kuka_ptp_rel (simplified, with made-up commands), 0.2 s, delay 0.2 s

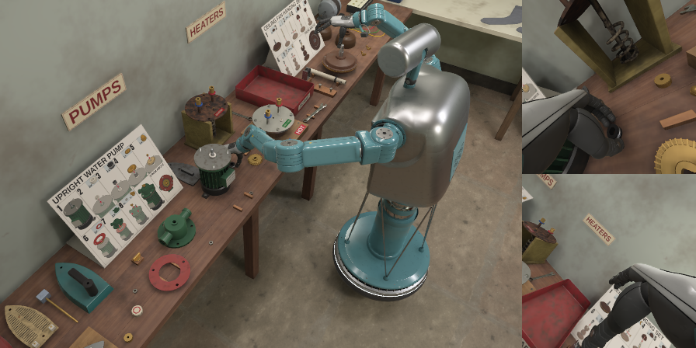R joints 75 62 -28 127 60 -80 38, 542 -270 339, 41 9 -91, 89 19 42, 96, tips 15 -12 123, 21 106 124, 4 106 125. L joints 100 43 -114 79 52 -50 79, 660 321 14, 0 0 -100, -94 -34 0, 33, tips 15 -23 124, 23 -71 125, 6 -71 125. Torso joints 210. Base. Camera -118 1330 1347, 36 -57 -74, -85 -53 0

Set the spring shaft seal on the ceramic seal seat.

L: PTP_REL {A1 -0.02, A2 -0.02, A3 0.00, A4 -0.06, A5 0.03, A6 0.03, A7 -0.03}
L: GRIP(11.1)
L: SET_index({index_x 0.4, index_y 2.8, index_z 0.0})
L: SET_middle({middle_x 0.0, middle_y 2.9, middle_z 0.0})
